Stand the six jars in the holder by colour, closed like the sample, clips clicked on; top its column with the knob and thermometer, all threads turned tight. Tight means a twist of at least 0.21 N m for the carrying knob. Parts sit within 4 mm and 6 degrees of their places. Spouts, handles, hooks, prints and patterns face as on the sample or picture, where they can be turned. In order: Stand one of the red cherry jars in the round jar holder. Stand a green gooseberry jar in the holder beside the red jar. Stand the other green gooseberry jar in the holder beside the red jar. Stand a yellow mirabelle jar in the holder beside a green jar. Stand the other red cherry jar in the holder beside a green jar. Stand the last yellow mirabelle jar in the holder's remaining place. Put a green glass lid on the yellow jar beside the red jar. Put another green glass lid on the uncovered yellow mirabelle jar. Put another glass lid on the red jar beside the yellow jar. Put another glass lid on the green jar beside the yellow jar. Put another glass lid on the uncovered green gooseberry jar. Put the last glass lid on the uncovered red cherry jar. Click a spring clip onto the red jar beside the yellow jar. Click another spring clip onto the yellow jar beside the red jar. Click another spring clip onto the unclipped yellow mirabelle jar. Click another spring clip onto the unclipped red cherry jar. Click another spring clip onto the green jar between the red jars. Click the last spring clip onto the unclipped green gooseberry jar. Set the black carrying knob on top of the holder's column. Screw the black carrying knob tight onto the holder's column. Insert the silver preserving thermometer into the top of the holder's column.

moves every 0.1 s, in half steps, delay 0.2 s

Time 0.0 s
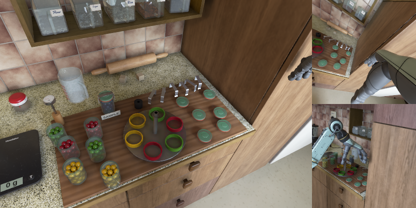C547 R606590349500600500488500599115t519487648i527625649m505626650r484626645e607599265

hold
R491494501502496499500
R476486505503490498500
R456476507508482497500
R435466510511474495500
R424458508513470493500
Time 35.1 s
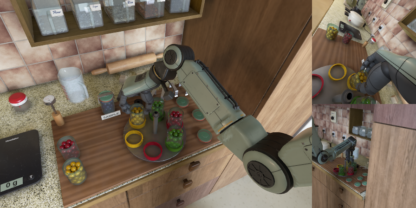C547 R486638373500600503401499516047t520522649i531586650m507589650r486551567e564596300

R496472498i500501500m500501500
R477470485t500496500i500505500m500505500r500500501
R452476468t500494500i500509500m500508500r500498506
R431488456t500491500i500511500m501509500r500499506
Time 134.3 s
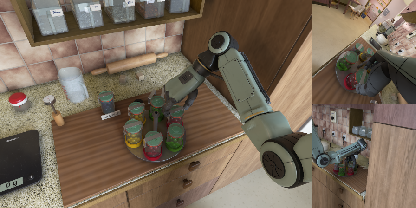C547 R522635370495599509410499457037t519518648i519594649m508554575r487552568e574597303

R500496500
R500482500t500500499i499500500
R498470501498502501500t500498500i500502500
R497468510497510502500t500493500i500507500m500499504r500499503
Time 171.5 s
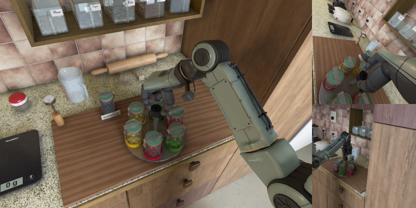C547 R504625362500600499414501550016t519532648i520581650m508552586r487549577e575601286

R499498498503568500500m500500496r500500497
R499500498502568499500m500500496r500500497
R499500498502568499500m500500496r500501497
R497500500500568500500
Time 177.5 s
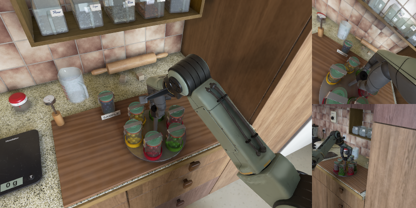C547 R504625362499600500474500597016t519532648i520579650m508553578r486550570e575602279

R499500498500580497500
R499500498499586498500
R499500498499578498500
R499498498499544498500
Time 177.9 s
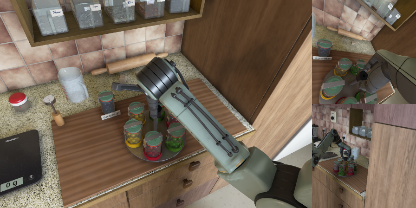C547 R504625362499600500532500595016t519532648i520579650m508554576r486551568e566600284

R499498498
R499498498499502498500
hold
hold
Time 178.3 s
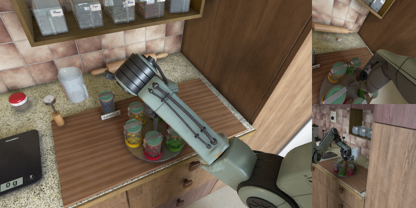C547 R504625362499600500557500582016t519531648i520579650m508554576r486551568e557597288

R499500498499496498500t502507499i501491498
R500500497500490500500t500502500i500498500
R500498497500486500500t500499500i500501500
R499500498500478500500
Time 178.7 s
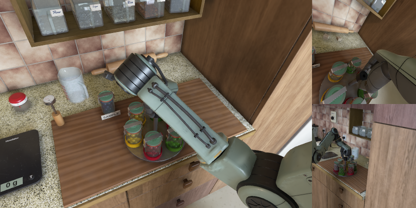C547 R504625362500600500555500583017t519531649i520580650m508554576r486551568e557597289

R500500500500454500500t499499500
R502500499500428500500t499498500i500500499
R502500496500420500500t500496500i500502500
R500500497501424502500t500495500i500506500m500499505r500498504
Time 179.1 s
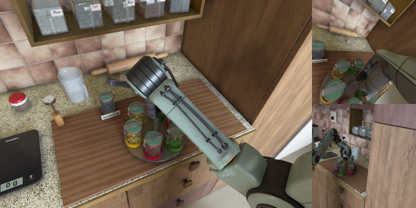C547 R504625362500600499530500595019t519530649i520582651m508554576r486551568e562599286

R500500500501428502500i500505499m500500507r500497507
R501500502501430502500t500499500i500503499m500500507r501497508
R501500502500432500500i499500500m500500507r500499507
R501500502498432501500i500499500m500499506r500500505
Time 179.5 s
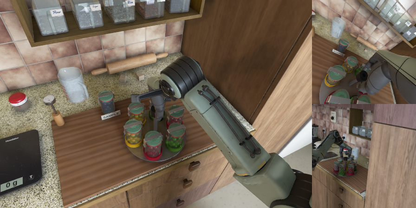C547 R504625361501600500474500596027t519525649i520588650m508553582r486549573e573601280

R503502500498432501500i500498500
R503502500501434502500m500500502
R501500502500432500500m500500502
R500500500500430500500m500500501
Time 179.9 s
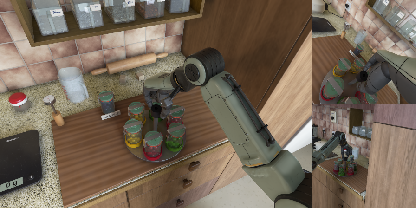C547 R504625361500600500429500571026t519525649i520587650m508552588r486548579e576602280

R500500503498428501500
R500500503497426500500
R501500502499420498500
R500500500499414498500
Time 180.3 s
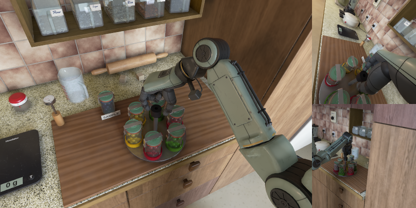C547 R504625362500600500403500524025t519525649i520587650m508552589r486548579e574600288

R498500501499410498500
R498500501497416500500
R500500500497450500500
hold
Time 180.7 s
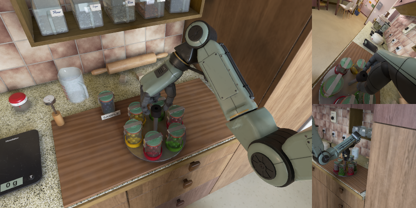C547 R504625362500600501408500461025t519525649i520587650m508552589r486548579e567595303

hold
hold
hold
R498500501500504500500t500502500i500499500
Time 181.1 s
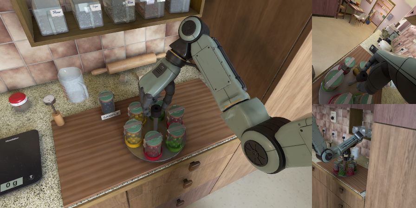C547 R504625362500600500415500448025t519525649i520587650m508552589r486548579e565593309

R498500501500508500500t500505500i500496500
R500500500500514500500
R502500499500522500500t500504500i500496500
R502500499500550500500t500504500i500496500
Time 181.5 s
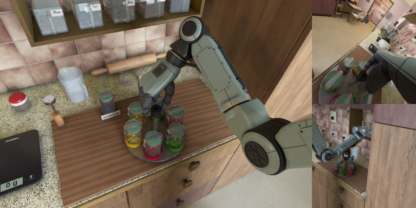C547 R504625362500600500412500452021t519529649i520585650m508552589r486548579e565593308

R502500499500578500500t500504500i500496500
R502500499500586500500t501499500i501496500
R500500497502584499500t502503499
R500500497502580499500t502509498i501492498m500500497r500501497
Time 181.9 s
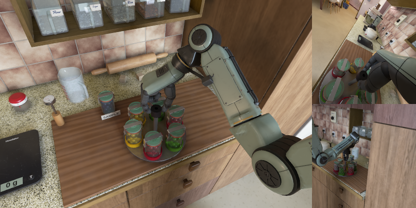C547 R504625362500600499400500493017t518531649i520582650m508552589r486548579e569597300

R500500500501576502500t502514497i501488497m500500496r500500496
R500500500501572502500t502512497i501488497m500500496
R502500499502570499500t502513497i502487497m500500496r500500497
R500500500502568499500m500500496r500500497
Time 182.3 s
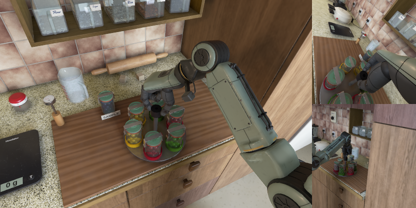C547 R504625362500600499413501550016t519532648i520581650m508553586r486549576e575601286

R500500500502568499500m500500496r500501497
R500500500502568499500m500500496r500501497
R500500500502568499500
R500500500500568500500m500500497r500501497
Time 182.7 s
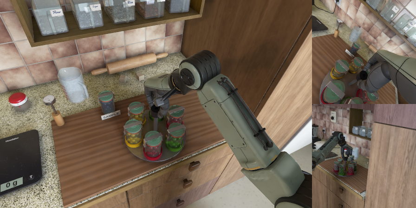C547 R504625362500600499450501587015t519533648i521581650m508553581r486549572e576602280

R499500498500572500500
R500500500500576500500m500501497r500501497
R500500500500580500500
R500500500499584498500
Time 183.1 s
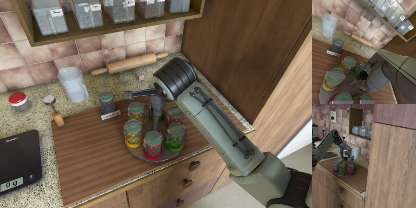C547 R504625361499600500502500600015t520533648i521581650m508553577r486550569e571601281

R498500501499576498500
R501498502499544498500
hold
hold
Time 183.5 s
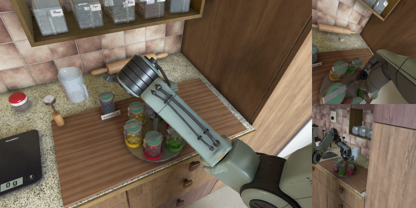C547 R504625362499600500555500583016t519532648i521581650m508554576r486551567e559598288

R500498500500496500500t501511497i501489497r500501500
R500500500500492500500t500505499i500495499
R500500500500486500500t499500500i500501500r500499500
R500498500500478500500t499500500r500499500
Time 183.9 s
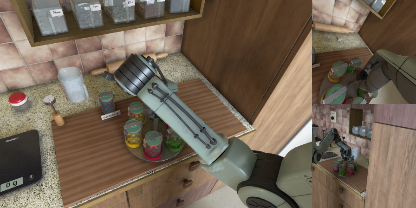C547 R504625362500600500555500583016t520532648i520581650m508554576r486551567e557597288

R502500499500452500500t499499500
R502500499500428500500i500501500
R502500499501420502500t500498500i500502500
R502500499501424502500t500495500i500504500m500499502r500500502
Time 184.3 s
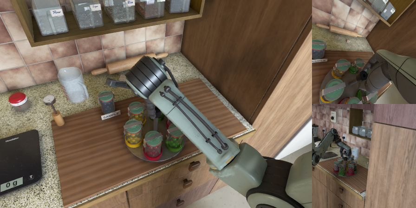C547 R504625362501600499530500595018t520531649i520583650m508554576r486551567e562599286

R502500499501426502500t500494500i500504500m500499507r500499506
R500500500501428502500t500496500i499502500r500499506
R501500502500432500500t500499500m500500507r500499507
R501500502498432501500m500500507r500499506
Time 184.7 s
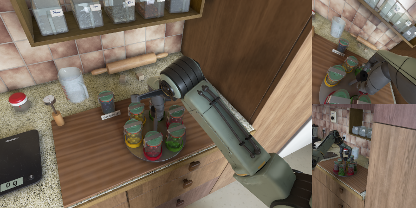C547 R504625361501600500474500596025t519525649i520587650m508552580r486550571e573601280

R501500502500432503500r500499505
R500500500500432503500
R500500500500432500500m499500502
R501500502500432500500
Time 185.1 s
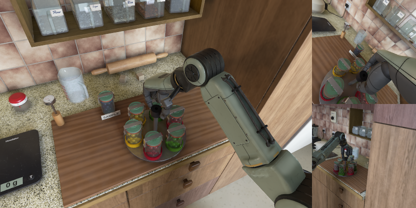C547 R504625362500600500429500571026t519525649i519588650m508552588r486548579e576602280

R501500502498430501500m500500501
R501500502498424501500
R501500502499420498500
R498500501499416498500
